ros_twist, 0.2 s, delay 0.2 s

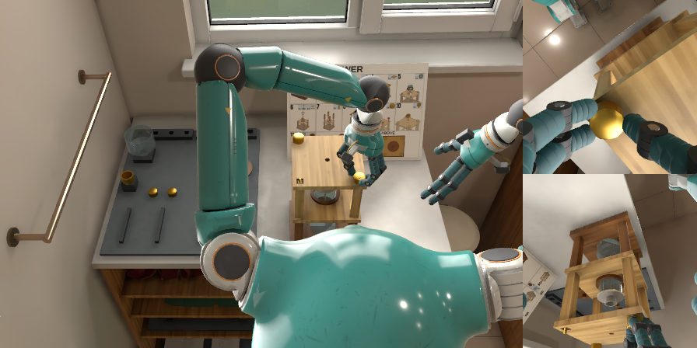R 328 -171 1133, 14 53 -84, -97 24 0, 126, tips 0 -75 146, 12 74 147, -12 74 147. L 332 -7 1108, 2 -1 -100, 55 84 0, 19, tips 0 18 145, 12 -18 146, -12 -18 146. Base. Camera -471 95 1971, 67 10 -74, 11 -99 -4

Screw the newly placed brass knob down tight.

right_twist: {linear: {x: 0.000, y: 0.000, z: 0.000}, angular: {x: 0.00, y: 0.00, z: 0.00}}
right_gripper: {position: 0.126}
right_thumb: {thumb_x: 0.000, thumb_y: 0.000, thumb_z: 0.000}
right_index: {index_x: 0.000, index_y: 0.000, index_z: 0.000}
right_middle: {middle_x: 0.000, middle_y: 0.000, middle_z: 0.000}
left_twist: {linear: {x: 0.005, y: -0.002, z: 0.001}, angular: {x: 0.00, y: 0.00, z: -2.14}}
left_gripper: {position: 0.004}
left_thumb: {thumb_x: 0.000, thumb_y: 0.000, thumb_z: 0.000}
left_index: {index_x: 0.000, index_y: 0.000, index_z: 0.000}
left_middle: {middle_x: 0.000, middle_y: 0.000, middle_z: 0.000}
cmd_vel: {linear: {x: 0.000, y: 0.000}, angular: {z: 0.00}}
